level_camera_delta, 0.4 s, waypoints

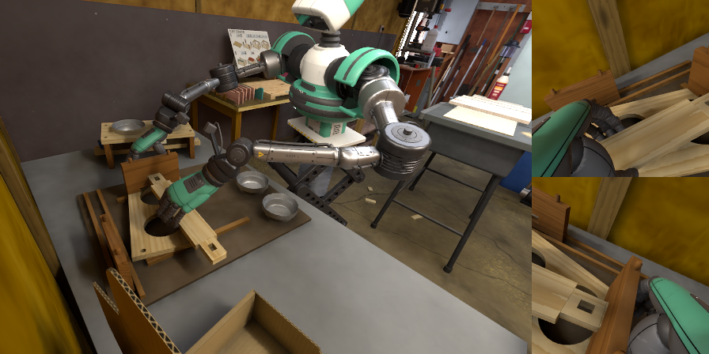R -289 438 643, 11 98 -16, -82 0 -57, 62, tips 14 9 124, 21 85 126, 4 85 125, -12 85 121, -28 88 109. L -159 424 488, -22 93 30, 81 0 59, 45, tips 15 -17 124, 21 -78 125, 4 -77 125, -12 -76 122, -27 -75 110. Base. Camera 502, 6 53 84, 99 -11 0

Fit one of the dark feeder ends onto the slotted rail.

R502500496500501500501t500499500i500500500m500499500r500500500l500500500 L484499520500500501485t502458485i500524494m501512497r500506499l501501500 B500500500
